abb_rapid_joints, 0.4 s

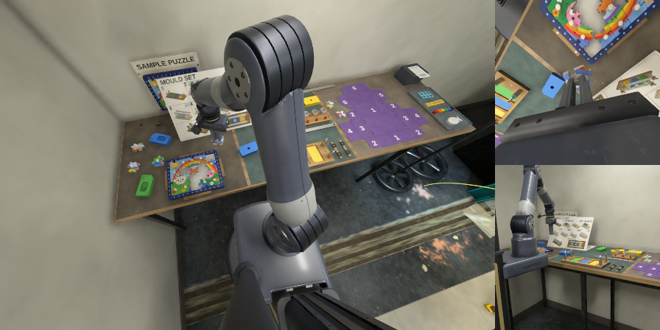R joints -28 35 88 -1 57 -130, 472 207 162, 0 -2 -100, 36 93 -2, 10. Torso joints 524. Base. Camera 25 145 732, 46 -7 -89, -15 -99 0
MoveAbsJ [-27.8,34.6,87.9,-1.2,57.4,-130.4], vmax, fine, tool0;
g_MoveTo 10.4;
Set_torso [523.7];
Set_base [0.0,0.0,0.0];

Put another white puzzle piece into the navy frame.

MoveAbsJ [-34.2,44.8,84.8,-0.9,50.0,-143.7], vmax, fine, tool0;
g_MoveTo 6.3;
